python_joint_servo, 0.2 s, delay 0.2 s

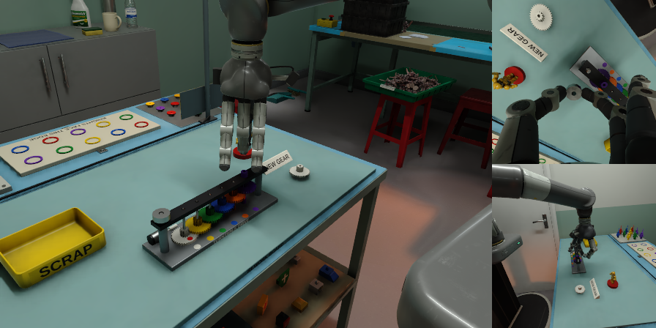R joints 49 61 78 100 -89 89 -120, 614 7 137, 0 0 -100, -74 67 1, 24, tips 0 -25 176, 30 104 173, 0 22 177, -30 103 173. Torso joints 733. Base. Camera 34 471 493, 68 -55 -49, -62 -79 3
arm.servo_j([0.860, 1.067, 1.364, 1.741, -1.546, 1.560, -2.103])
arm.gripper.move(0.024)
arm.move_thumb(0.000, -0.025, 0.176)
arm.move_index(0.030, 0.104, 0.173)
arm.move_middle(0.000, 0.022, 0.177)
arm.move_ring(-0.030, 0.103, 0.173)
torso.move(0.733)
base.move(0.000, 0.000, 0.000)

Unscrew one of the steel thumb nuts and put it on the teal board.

arm.servo_j([0.785, 1.081, 1.324, 1.627, -1.545, 1.573, -1.406])
arm.gripper.move(0.009)
arm.move_thumb(0.000, -0.018, 0.174)
arm.move_index(0.030, 0.109, 0.170)
arm.move_middle(0.000, 0.013, 0.174)
arm.move_ring(-0.030, 0.108, 0.170)
torso.move(0.732)
base.move(0.000, 0.000, 0.001)
